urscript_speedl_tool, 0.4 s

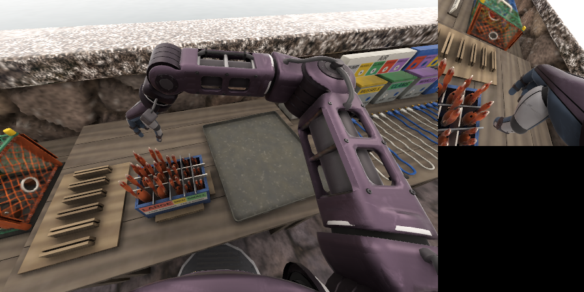R -187 284 273, -3 100 -2, -96 -2 27, 28, tips 13 12 104, 12 67 106, 5 37 62, -8 34 56, -18 33 50. Base. Head -1 50. Camera 521, 0 77 64, 100 0 0

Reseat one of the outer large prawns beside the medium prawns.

speedl(in_tool([0.021, 0.001, 0.080, 0.04, -0.06, -0.21]), a=5)
rq_move(167)
set_thumb([0.000, 0.000, 0.000])
set_index([0.000, 0.000, 0.000])
set_middle([0.000, 0.000, 0.000])
set_ring([0.000, 0.000, 0.000])
set_little([0.000, 0.000, 0.000])
set_base([0.000, 0.000, 0.000])
set_head([0.00, 0.00])
